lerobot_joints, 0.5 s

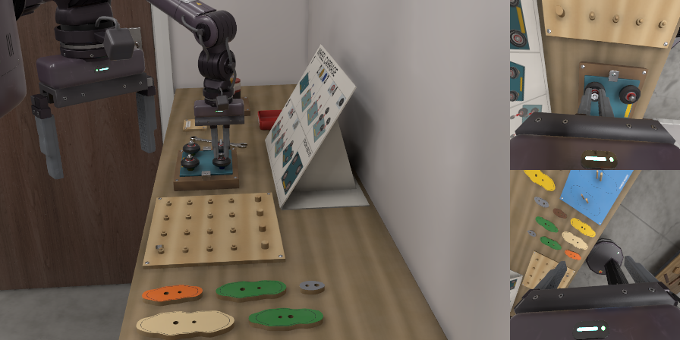R joints 158 54 -140 128 -78 33 -161, 373 -261 313, 0 0 -100, -74 -68 0, 110. L joints 101 65 -125 99 -64 0 -141, 443 371 66, 0 0 -100, -99 -11 0, 12. Torso joints 826. Base. Camera 589 -914 571, -5 92 -39, 100 4 -2
{"right_j1.pos": 157.9, "right_j2.pos": 54.0, "right_j3.pos": -139.7, "right_j4.pos": 128.1, "right_j5.pos": -77.7, "right_j6.pos": 33.2, "right_j7.pos": -161.4, "right_grip.pos": 100, "left_j1.pos": 101.0, "left_j2.pos": 65.3, "left_j3.pos": -125.1, "left_j4.pos": 99.2, "left_j5.pos": -64.3, "left_j6.pos": 0.4, "left_j7.pos": -140.9, "left_grip.pos": 11, "t1.pos": 825.7, "forward.pos": 0.0, "left.pos": 0.0, "turn_left.pos": 0.0}

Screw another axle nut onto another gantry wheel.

{"right_j1.pos": 157.8, "right_j2.pos": 54.0, "right_j3.pos": -139.7, "right_j4.pos": 128.1, "right_j5.pos": -77.6, "right_j6.pos": 33.1, "right_j7.pos": -161.4, "right_grip.pos": 100, "left_j1.pos": 101.2, "left_j2.pos": 65.4, "left_j3.pos": -125.5, "left_j4.pos": 99.1, "left_j5.pos": -64.2, "left_j6.pos": 0.8, "left_j7.pos": -146.3, "left_grip.pos": 25, "t1.pos": 826.0, "forward.pos": -0.2, "left.pos": 0.1, "turn_left.pos": 0.0}
